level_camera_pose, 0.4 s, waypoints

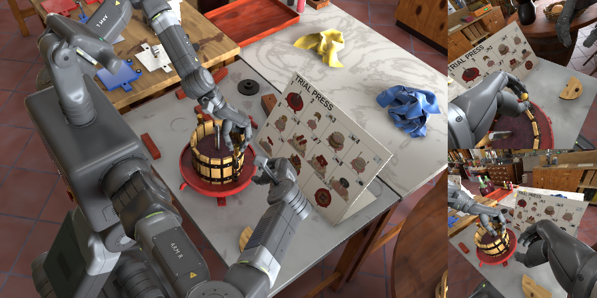R 88 884 634, -52 74 43, 64 0 77, 20, tips 15 29 125, 21 64 126, 4 64 125, -12 65 121, -27 67 109. L 31 956 784, 0 94 -35, -99 -4 -10, 10, tips 14 -34 124, 24 -61 125, 6 -58 125, -10 -43 56, -22 -42 51. Base. Camera 1185, 0 78 63, 100 0 0
R522721408448574543564500577020t500500500i500500500m500500500r500500500l500500500 L508739446500594465401496490010t500500500i500500500m500500500r500500500l500500500 B500500500

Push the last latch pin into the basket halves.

Rl500499500 L508745446499594465401496490000t502488496i498507498m500503499
